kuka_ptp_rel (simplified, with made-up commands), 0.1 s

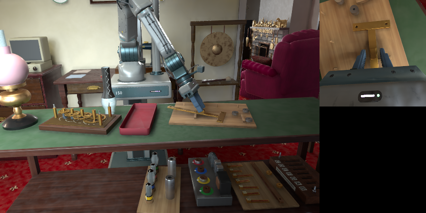R joints -1 39 35 123 37 -2 103, 471 315 46, 22 48 -85, 91 -42 0, 36. Torso joints 496. Base. Camera 1424 98 398, -94 4 -33, 5 100 -3

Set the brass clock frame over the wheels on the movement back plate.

; hold
